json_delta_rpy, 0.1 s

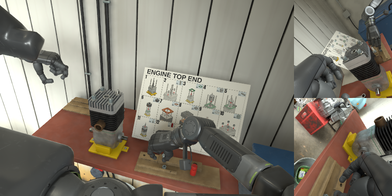R 429 -235 62, 28 2 -96, -2 100 1, 8, tips 15 30 124, 16 63 125, 7 44 74, -10 40 66, -21 39 60. L 468 162 262, 11 -36 -93, -29 88 -38, 17, tips 17 -24 106, 17 -69 108, 6 -43 74, -10 -41 66, -22 -39 60. Base. Camera -108 -326 633, 82 23 -52, 30 -95 5

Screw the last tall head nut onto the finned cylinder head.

{"right": {"position": {"x": 1.6, "y": -4.4, "z": -3.7}, "rotation": {"roll": -0.1, "pitch": -0.2, "yaw": 0.7}}, "left": {"position": {"x": 0.3, "y": -0.3, "z": -0.1}}}
